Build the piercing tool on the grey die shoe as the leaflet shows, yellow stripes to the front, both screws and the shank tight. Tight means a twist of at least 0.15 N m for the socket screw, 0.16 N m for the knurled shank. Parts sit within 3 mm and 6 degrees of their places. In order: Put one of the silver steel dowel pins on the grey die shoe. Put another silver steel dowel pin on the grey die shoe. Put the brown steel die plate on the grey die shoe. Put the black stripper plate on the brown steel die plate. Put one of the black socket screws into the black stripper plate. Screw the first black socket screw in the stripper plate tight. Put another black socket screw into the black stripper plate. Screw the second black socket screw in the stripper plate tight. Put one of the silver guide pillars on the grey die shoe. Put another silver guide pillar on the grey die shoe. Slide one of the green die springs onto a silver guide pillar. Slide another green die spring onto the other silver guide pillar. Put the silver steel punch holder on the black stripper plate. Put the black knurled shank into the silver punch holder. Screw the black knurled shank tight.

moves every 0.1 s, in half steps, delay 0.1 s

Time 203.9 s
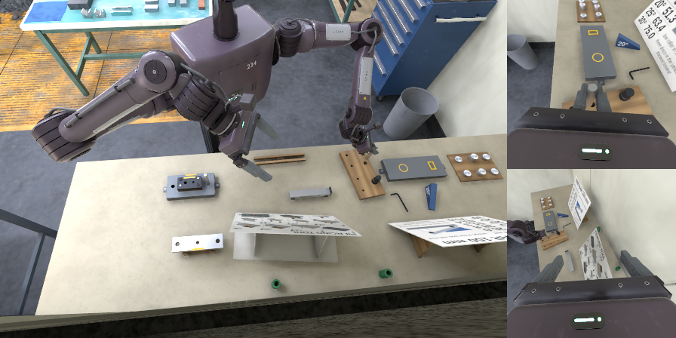C561 R515629329573566481480494402110e398617335 L641736408577564494491501400015e604644475

L477464587
L476472592
L475476593e425498630
L474478596e411482616
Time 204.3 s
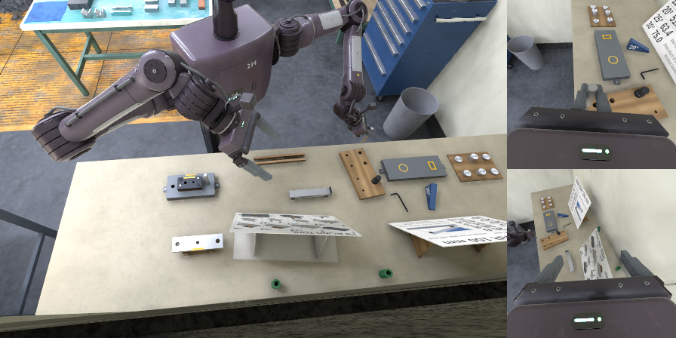C561 R515628330573565480480494402110e398617335 L635729430577564494492500400015e592643503

L475478598
L476476595
L476476592
L478476588499500498500e428442541
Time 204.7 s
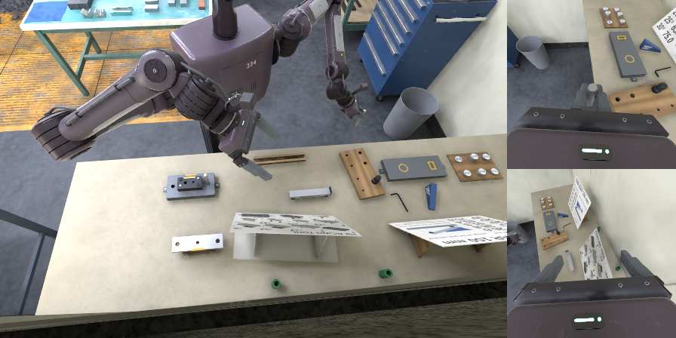C561 R515629330573566480480494402110e398617335 L631725449577564494491501400015e573631520

L482478576
L484480562
L486484545
L490488530
